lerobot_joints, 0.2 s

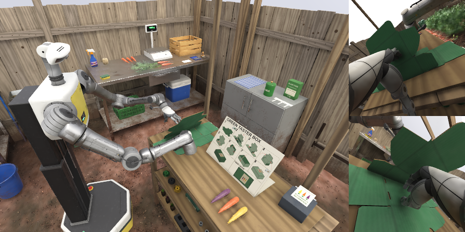R joints 43 12 -10 60 84 -70 -72, 728 -25 898, 10 53 -85, 15 83 53, 24, tips 16 33 133, 25 74 135, 6 74 135, -11 75 131. L joints 29 30 -25 100 62 -59 -23, 667 112 929, 16 -27 -95, -50 81 -31, 104, tips 6 39 114, 25 -143 111, 6 -143 112, -11 -143 108. Torso joints 811. Base. Camera 443 -1024 1822, 17 80 -57, 98 -21 0
{"right_j1.pos": 43.2, "right_j2.pos": 11.9, "right_j3.pos": -9.8, "right_j4.pos": 59.7, "right_j5.pos": 84.1, "right_j6.pos": -70.2, "right_j7.pos": -71.8, "right_grip.pos": 23, "right_thumb_x.pos": 15.8, "right_thumb_y.pos": 33.3, "right_thumb_z.pos": 133.0, "right_index_x.pos": 24.7, "right_index_y.pos": 73.7, "right_index_z.pos": 135.4, "right_middle_x.pos": 6.4, "right_middle_y.pos": 73.8, "right_middle_z.pos": 135.2, "right_ring_x.pos": -11.2, "right_ring_y.pos": 74.6, "right_ring_z.pos": 131.4, "left_j1.pos": 28.7, "left_j2.pos": 29.5, "left_j3.pos": -25.2, "left_j4.pos": 100.1, "left_j5.pos": 61.5, "left_j6.pos": -58.5, "left_j7.pos": -22.9, "left_grip.pos": 100, "left_thumb_x.pos": 5.7, "left_thumb_y.pos": 39.4, "left_thumb_z.pos": 114.5, "left_index_x.pos": 24.5, "left_index_y.pos": -142.8, "left_index_z.pos": 110.9, "left_middle_x.pos": 6.3, "left_middle_y.pos": -143.0, "left_middle_z.pos": 112.0, "left_ring_x.pos": -11.2, "left_ring_y.pos": -143.2, "left_ring_z.pos": 108.1, "t1.pos": 810.8, "forward.pos": 0.0, "left.pos": 0.0, "turn_left.pos": 0.0}

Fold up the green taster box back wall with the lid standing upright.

{"right_j1.pos": 43.3, "right_j2.pos": 11.5, "right_j3.pos": -9.6, "right_j4.pos": 57.2, "right_j5.pos": 84.5, "right_j6.pos": -69.9, "right_j7.pos": -74.0, "right_grip.pos": 61, "right_thumb_x.pos": 9.9, "right_thumb_y.pos": -5.0, "right_thumb_z.pos": 133.4, "right_index_x.pos": 24.7, "right_index_y.pos": 74.1, "right_index_z.pos": 135.4, "right_middle_x.pos": 6.4, "right_middle_y.pos": 73.1, "right_middle_z.pos": 135.4, "right_ring_x.pos": -11.3, "right_ring_y.pos": 74.5, "right_ring_z.pos": 131.4, "left_j1.pos": 32.5, "left_j2.pos": 26.7, "left_j3.pos": -29.3, "left_j4.pos": 96.5, "left_j5.pos": 56.2, "left_j6.pos": -60.9, "left_j7.pos": -19.2, "left_grip.pos": 100, "left_thumb_x.pos": 5.4, "left_thumb_y.pos": 39.5, "left_thumb_z.pos": 115.1, "left_index_x.pos": 25.4, "left_index_y.pos": -142.8, "left_index_z.pos": 111.3, "left_middle_x.pos": 6.7, "left_middle_y.pos": -143.1, "left_middle_z.pos": 112.3, "left_ring_x.pos": -11.2, "left_ring_y.pos": -142.5, "left_ring_z.pos": 108.8, "t1.pos": 809.6, "forward.pos": 0.1, "left.pos": -0.1, "turn_left.pos": 0.0}
